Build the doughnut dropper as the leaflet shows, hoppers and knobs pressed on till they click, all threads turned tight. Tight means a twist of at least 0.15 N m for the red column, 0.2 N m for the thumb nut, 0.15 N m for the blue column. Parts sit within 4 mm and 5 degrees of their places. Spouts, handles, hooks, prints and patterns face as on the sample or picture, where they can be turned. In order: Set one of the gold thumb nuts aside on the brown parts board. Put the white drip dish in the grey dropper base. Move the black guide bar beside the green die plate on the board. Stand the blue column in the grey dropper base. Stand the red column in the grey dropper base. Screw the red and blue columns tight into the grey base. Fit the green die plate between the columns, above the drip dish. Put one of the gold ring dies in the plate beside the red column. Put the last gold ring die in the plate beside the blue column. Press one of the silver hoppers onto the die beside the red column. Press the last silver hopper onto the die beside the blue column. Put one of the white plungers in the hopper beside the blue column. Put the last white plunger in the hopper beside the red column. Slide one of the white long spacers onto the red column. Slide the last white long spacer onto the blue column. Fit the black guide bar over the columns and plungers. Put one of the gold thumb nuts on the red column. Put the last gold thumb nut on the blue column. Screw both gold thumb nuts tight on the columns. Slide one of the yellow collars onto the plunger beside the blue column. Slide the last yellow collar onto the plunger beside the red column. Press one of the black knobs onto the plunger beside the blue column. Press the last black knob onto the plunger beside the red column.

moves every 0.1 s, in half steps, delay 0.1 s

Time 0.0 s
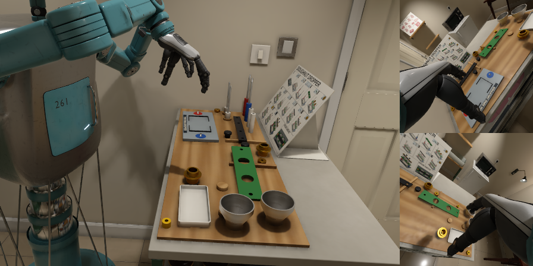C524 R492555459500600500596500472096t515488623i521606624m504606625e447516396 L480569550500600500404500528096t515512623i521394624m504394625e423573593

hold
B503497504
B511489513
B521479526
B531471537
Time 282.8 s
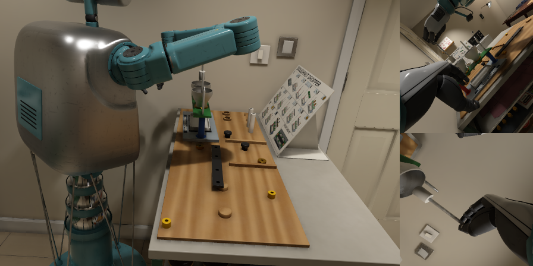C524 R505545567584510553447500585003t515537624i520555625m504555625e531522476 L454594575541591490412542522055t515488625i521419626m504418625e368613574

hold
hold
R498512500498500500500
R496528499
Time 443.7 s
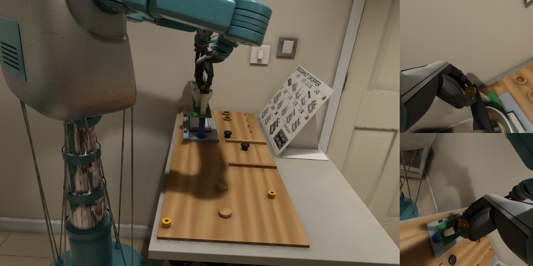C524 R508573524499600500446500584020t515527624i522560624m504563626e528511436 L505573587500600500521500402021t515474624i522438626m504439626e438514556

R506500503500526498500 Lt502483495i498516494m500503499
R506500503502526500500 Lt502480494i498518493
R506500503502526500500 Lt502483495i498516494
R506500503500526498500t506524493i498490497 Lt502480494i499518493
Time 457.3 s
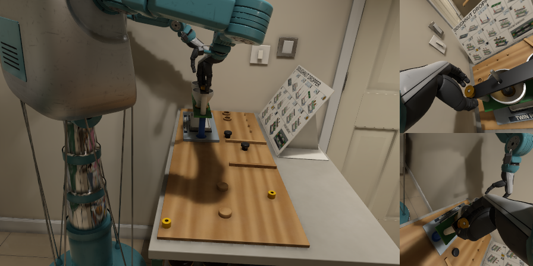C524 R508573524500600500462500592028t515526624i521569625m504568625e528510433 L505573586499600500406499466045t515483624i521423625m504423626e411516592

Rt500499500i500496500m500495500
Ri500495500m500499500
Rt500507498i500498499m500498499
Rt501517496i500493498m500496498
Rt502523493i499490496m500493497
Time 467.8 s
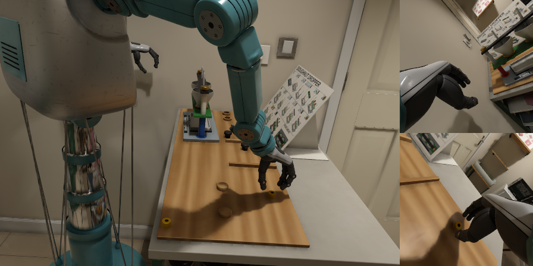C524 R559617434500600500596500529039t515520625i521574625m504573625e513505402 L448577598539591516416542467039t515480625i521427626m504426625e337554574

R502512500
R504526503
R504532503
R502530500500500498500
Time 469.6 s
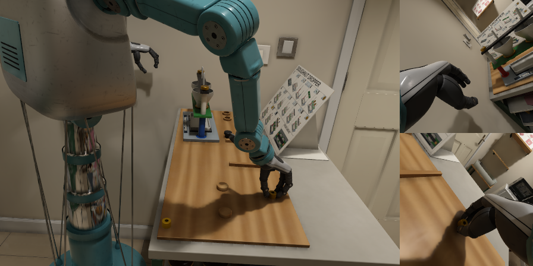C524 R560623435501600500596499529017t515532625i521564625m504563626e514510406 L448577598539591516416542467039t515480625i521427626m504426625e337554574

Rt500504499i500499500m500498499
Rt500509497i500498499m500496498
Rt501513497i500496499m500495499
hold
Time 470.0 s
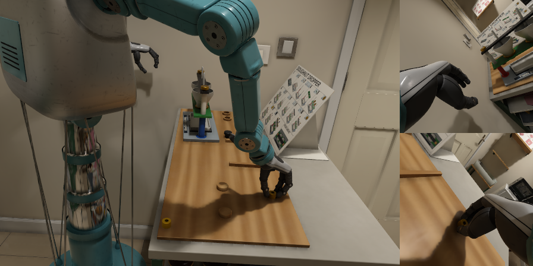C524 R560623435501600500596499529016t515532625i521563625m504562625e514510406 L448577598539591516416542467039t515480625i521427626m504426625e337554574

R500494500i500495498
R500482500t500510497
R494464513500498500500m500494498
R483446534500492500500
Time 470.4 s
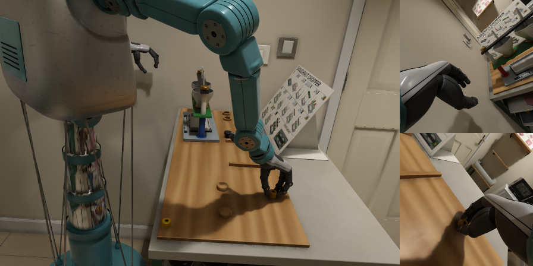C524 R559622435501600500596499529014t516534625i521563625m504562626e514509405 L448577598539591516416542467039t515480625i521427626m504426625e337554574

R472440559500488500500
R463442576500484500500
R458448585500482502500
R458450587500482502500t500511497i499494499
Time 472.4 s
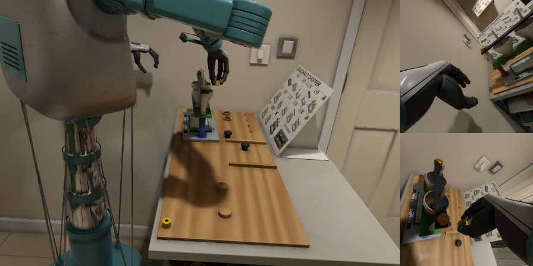C524 R517565522500600500560500580014t516533625i521563625m504562626e527511433 L448577598539591516416542467039t515480625i521427626m504426625e337554574

R460458583500482500500
R465472576500484500500
R474494555500488500500e500498559
R488516527
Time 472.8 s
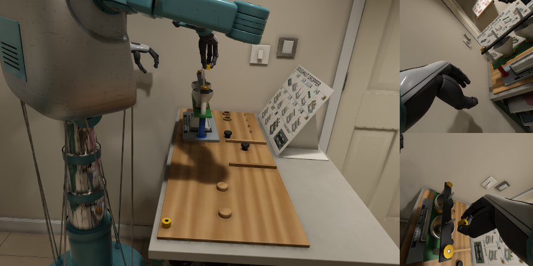C524 R508556540501600500549500587014t516533625i521563625m504562626e530512452 L448577598539591516416542467039t515480625i521427626m504426625e337554574

R497522506
hold
hold
hold
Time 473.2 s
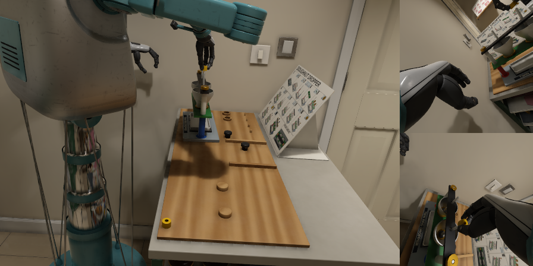C524 R507559543500600500547500588014t516533625i521563625m504562626e529513456 L448577598539591516416542467039t515480625i521427626m504426625e337554574

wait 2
Rt499509497m501494497
R502504500
R502508498
R502510498
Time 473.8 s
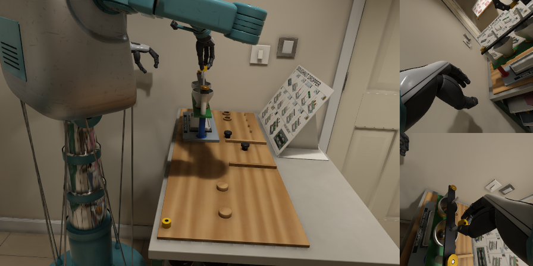C524 R507559543500600500547500588014t515533625i521562625m504562626e529513456 L448577598539591516416542467039t515480625i521427626m504426625e337554574

R500510498
R500510500
R500510500
R500512500
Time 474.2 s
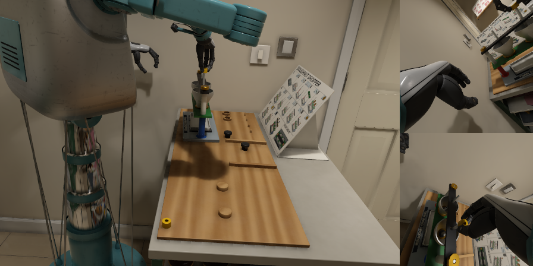C524 R507562543500600500547500588014t515533624i521562625m505562625e529514455 L448577598539591516416542467039t515480625i521427626m504426625e337554574

R500512500
R500510500
R500510500
R500512500
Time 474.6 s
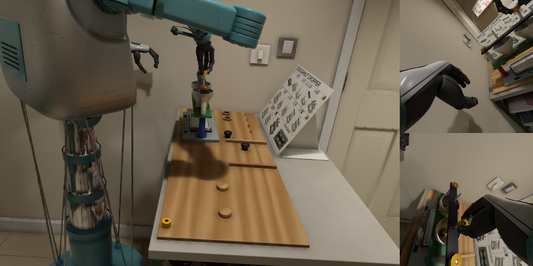C524 R507564543500600500547500588014t515533624i521562625m505562625e529515455 L448577598539591516416542467039t515480625i521427626m504426625e337554574

R500512500
R500510500
R500510500
R500510500
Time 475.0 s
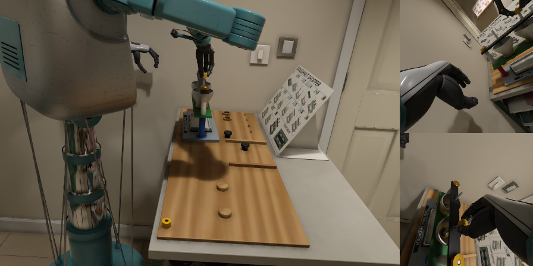C524 R507566543500600500547500588014t515533624i521562625m505562625e528517455 L448577598539591516416542467039t515480625i521427626m504426625e337554574

R500512500
R500512500
R500510500
R500510500
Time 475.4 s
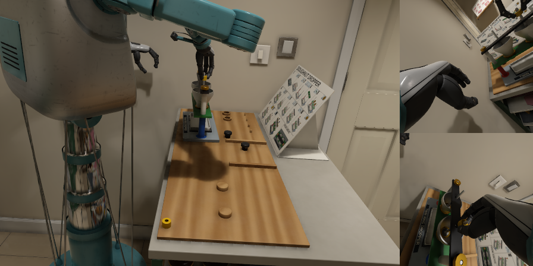C524 R507569543500600500547500588014t515533624i521562625m505562625e528518455 L448577598539591516416542467039t515480625i521427626m504426625e337554574

R500510500t501510497m500495498
R500510500
R500510500
R500512500
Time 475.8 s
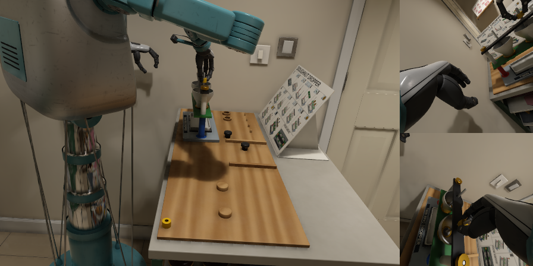C524 R507571543500600500547500588014t515533624i521562625m504562625e528519455 L448577598539591516416542467039t515480625i521427626m504426625e337554574

R500512500
R500508500
R500504500
R500502500
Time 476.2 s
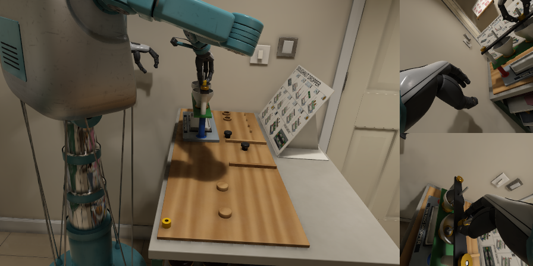C524 R507573543500600500547500588014t515533624i521562625m504562625e527520455 L448577598539591516416542467039t515480625i521427626m504426625e337554574

hold
hold
Rt500505499i500498499m500498499
R500500500t500501500i500500501m500500501
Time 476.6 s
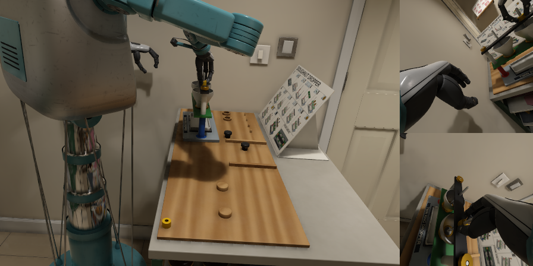C524 R507573543500600500547500588014t515533624i521562625m504562625e527520455 L448577598539591516416542467039t515480625i521427626m504426625e337554574

Rt500499500i500501500m500501500
Rt500498500i500502500m500502500
R500500500i500502499m500502499
Rt500497500i500503500m500503500
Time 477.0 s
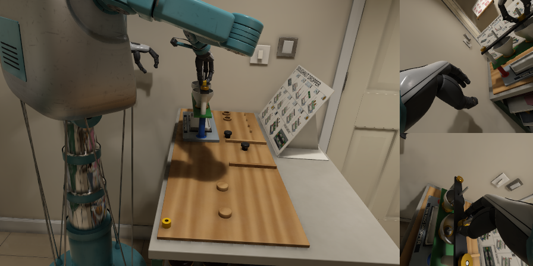C524 R507573543500600500547500588018t515531625i521564625m504563626e527520455 L448577598539591516416542467039t515480625i521427626m504426625e337554574

Rt500492500i500508500m500508500
Ri500506501m500507500
hold
Ri500501500
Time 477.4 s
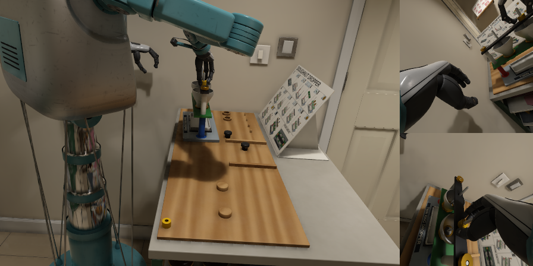C524 R507573543500600500547500588032t515524625i521571625m504571625e527520455 L448577598539591516416542467039t515480625i521427626m504426625e337554574

R500496500
R500486500t500497500i500503500m500503500
R500470500i500503500
R501444496m500502500e508468499
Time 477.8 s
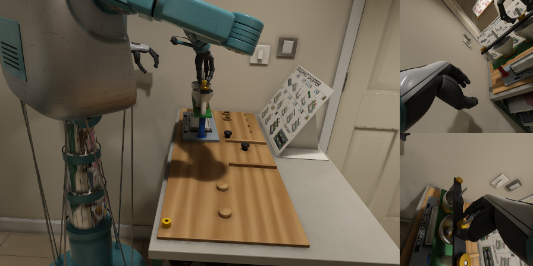C524 R507571543500600500547500588036t515522625i521572625m504573625e528519455 L448577598539591516416542467039t515480625i521427626m504426625e337554574

R502426486e512456489
R503428460500496500500
R503444432500490500500
R504480408500486500500
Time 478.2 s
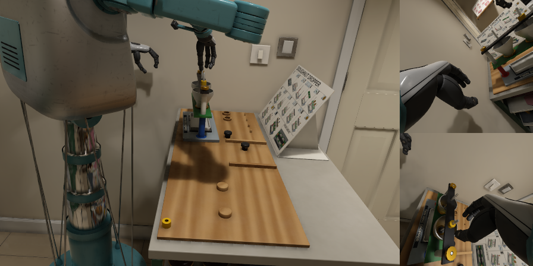C524 R508557537501600500545499589039t515520625i521574625m504574625e530512451 L448577598539591516416542467039t515480625i521427626m504426625e337554574

R506516398500484500500
R506536396498482502500
R506540398498484502500
R506542398500484500500
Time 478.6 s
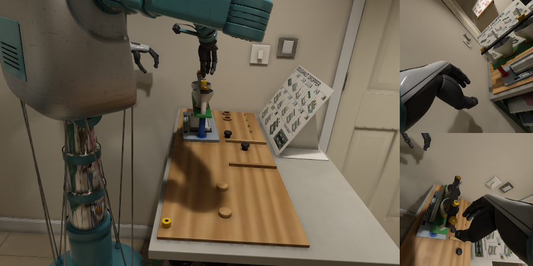C524 R509560515500600500534500594039t515520625i521574625m504574625e526507426 L448577598539591516416542467039t515480625i521427626m504426625e337554574

R506542398500484500500
R504542398498484502500
R502542399498486502500
R498542399500486500500
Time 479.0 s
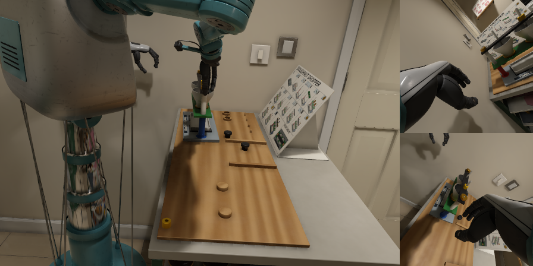C524 R510569493500600500523500597039t515520625i521574625m504574625e513500403 L448577598539591516416542467039t515480625i521427626m504426625e337554574

R496544398500484500500e437452447
R490544398500484502500
R489540404500484502500
R490530426498488500500
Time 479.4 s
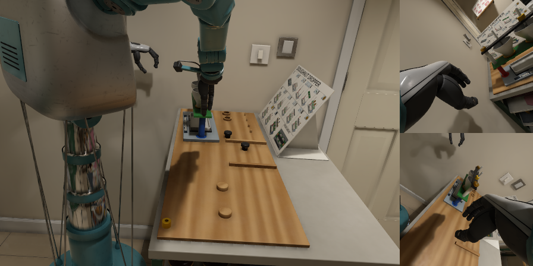C524 R508579469500600501510499599039t515520625i521574625m504574625e498485390 L448577598539591516416542467039t515480625i521427626m504426625e337554574

R492520453498492500500
R495516465500494500500
R495516465500494500500
R495516465500494500500
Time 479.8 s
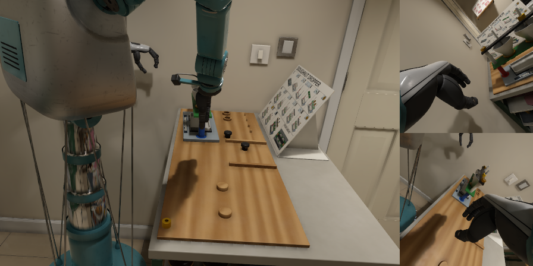C524 R507583459500600500505500600039t515520625i521574625m504574625e501476395 L448577598539591516416542467039t515480625i521427626m504426625e337554574

R490522454500492500500
R481532429500488500500
R474538408498486500500
R467542401498484502500
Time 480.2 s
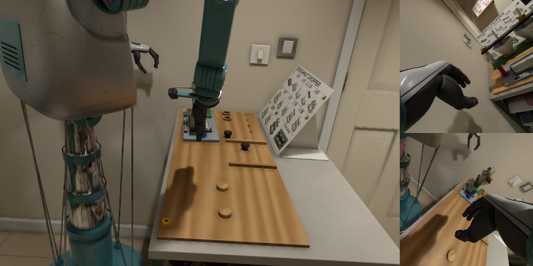C524 R504588448501600501499499600039t515520625i521574625m504574625e505473400 L448577598539591516416542467039t515480625i521427626m504426625e337554574

R465542402500484502500
R465542402500484500500
R467542405500484500500
R465542404498484502500
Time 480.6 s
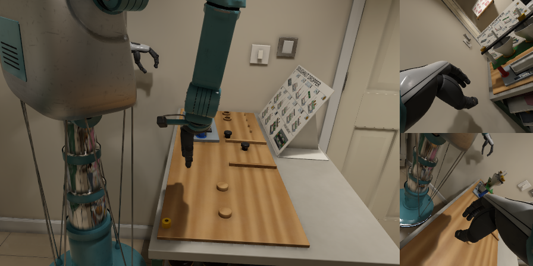C524 R497597427500600501487499599039t515520625i521574625m504574625e508478401 L448577598539591516416542467039t515480625i521427626m504426625e337554574

R465542404498484502500
R467542405498484500500
R469544413498486500500
R475550432500490500500
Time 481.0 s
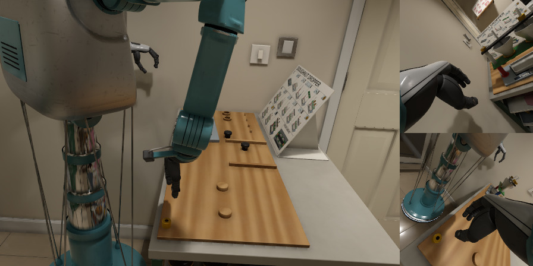C524 R490606406500600500475500597039t515520625i521574625m504574625e510489399 L448577598539591516416542467039t515480625i521427626m504426625e337554574

R484550455500494500500
R493542479
R499528494
R500512500498500500500
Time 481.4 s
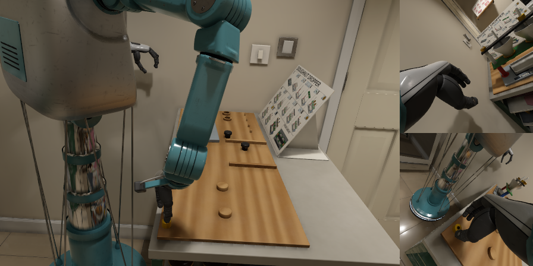C524 R487616398500600501471499596039t515520625i521574625m504574625e509502398 L448577598539591516416542467039t515480625i521427626m504426625e337554574

hold
hold
hold
hold
R504512501
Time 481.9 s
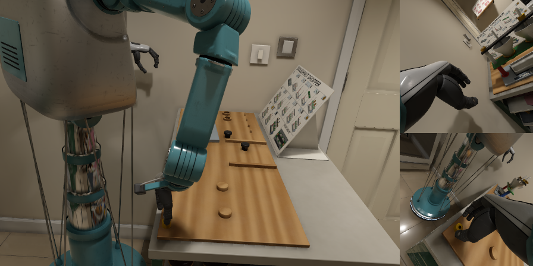C524 R487617398500600500471500596039t515520625i521574625m504574625e509503398 L448577598539591516416542467039t515480625i521427626m504426625e337554574

R506524499500498500500
R504532499
R502530500
R500518502
